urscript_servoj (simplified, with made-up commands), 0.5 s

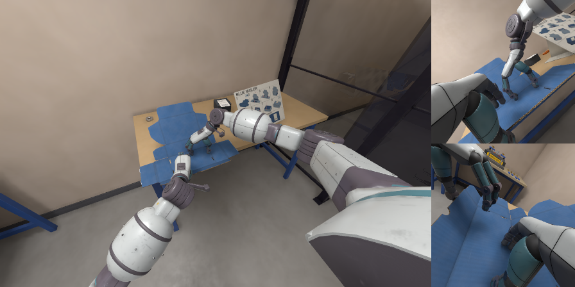R joints 65 44 -64 78 94 -59 -51, 739 -223 23, 1 0 -100, 34 94 1, 74, tips 22 11 153, 29 106 155, 5 105 154. L joints 32 18 -54 113 -20 -64 51, 621 -110 59, 49 -12 -86, -84 21 -51, 66, tips 21 -13 153, 30 -99 154, 6 -100 154. Torso joints 557. Base. Head -25 42. Camera 115 -34 665, 68 -31 -67, -42 -91 0
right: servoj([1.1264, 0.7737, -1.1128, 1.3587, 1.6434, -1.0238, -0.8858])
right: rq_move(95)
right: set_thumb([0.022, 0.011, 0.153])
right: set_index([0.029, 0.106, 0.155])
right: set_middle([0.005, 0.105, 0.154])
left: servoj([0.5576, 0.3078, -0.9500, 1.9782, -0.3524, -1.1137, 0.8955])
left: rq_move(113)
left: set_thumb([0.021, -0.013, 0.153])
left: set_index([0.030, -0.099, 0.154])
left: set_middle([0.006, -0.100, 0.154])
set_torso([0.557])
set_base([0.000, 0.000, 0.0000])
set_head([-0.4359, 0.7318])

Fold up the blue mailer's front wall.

right: servoj([1.1160, 0.7634, -1.1183, 1.3371, 1.6409, -1.0156, -0.8991])
right: rq_move(91)
right: set_thumb([0.023, 0.012, 0.154])
right: set_index([0.029, 0.105, 0.155])
right: set_middle([0.005, 0.112, 0.155])
left: servoj([0.6763, 0.2763, -0.9125, 1.8713, -0.2410, -1.0899, 0.8534])
left: rq_move(147)
left: set_thumb([0.021, -0.022, 0.153])
left: set_index([0.030, -0.099, 0.155])
left: set_middle([0.006, -0.099, 0.154])
set_torso([0.556])
set_base([0.000, 0.000, 0.0001])
